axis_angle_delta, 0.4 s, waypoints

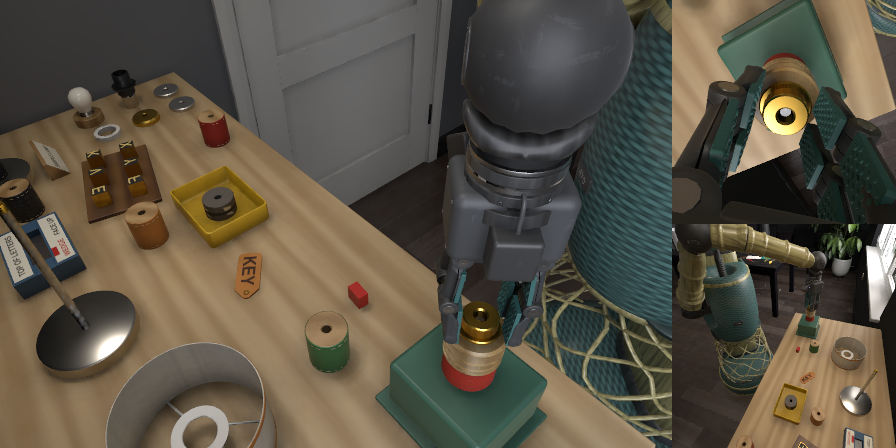R 420 391 190, 0 1 -100, -100 -2 0, 39. Camera 495 660 547, 12 -71 -69, -99 -12 -6

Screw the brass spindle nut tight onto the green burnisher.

position: -0.1 0.0 0.0; rotation: -0.01 -0.01 1.00 47.5
